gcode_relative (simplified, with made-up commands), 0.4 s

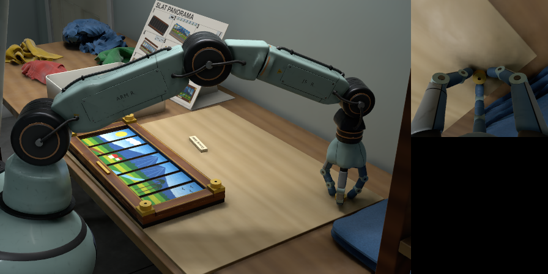R 572 -297 824, 0 1 -100, 16 -99 -1, 32, tips 0 -23 147, 22 12 147, -20 12 147. Base. Camera -397 -1140 1561, 51 75 -43, 83 -55 2

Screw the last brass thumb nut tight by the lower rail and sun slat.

G91 G1 X0.0 Y0.0 Z0.0 A0.0 B0.0 C0.0 S8.8
M100 (thumb) 0.0 5.1 0.1
M100 (index) -5.6 -3.1 -0.4
M100 (middle) 2.4 -2.3 0.1
